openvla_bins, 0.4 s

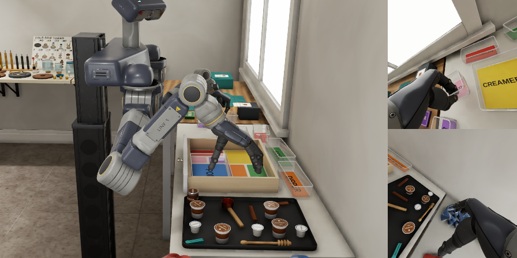R 106 97 1136, -3 94 33, 100 2 3, 96, tips 15 -12 123, 21 106 124, 4 106 125, -13 107 122, -28 104 102. L 147 -77 2221, -2 94 33, -92 11 -37, 0, tips 15 -40 124, 24 -51 125, 7 -52 125, -9 -40 59, -21 -40 54. Base. Camera 1531, 2 -94 -33

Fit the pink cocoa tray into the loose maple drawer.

128 128 128 128 128 128 255 128 128 128 128 128 128 128 128 128 128 128 128 128 128 128 116 113 83 128 177 144 0 128 128 128 128 128 128 128 128 128 128 127 127 127 127 126 128 128 128
